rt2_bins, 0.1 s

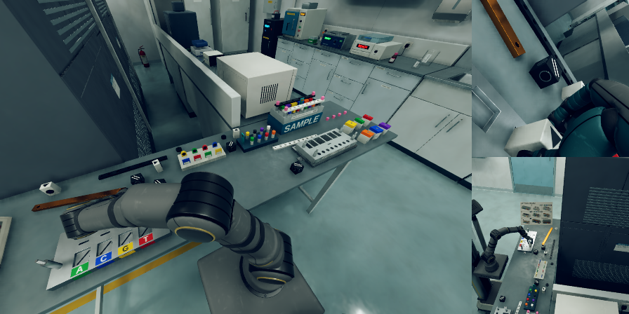R 413 317 60, 7 -23 -97, 99 -10 10, 10, tips 7 23 103, 13 55 106, 5 38 53. Base. Camera 11 123 583, 62 -32 -72, -45 -89 0

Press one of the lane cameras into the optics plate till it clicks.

0 128 128 126 128 128 128 255 128 128 128 128 128 128 128 128 128 128 128 128
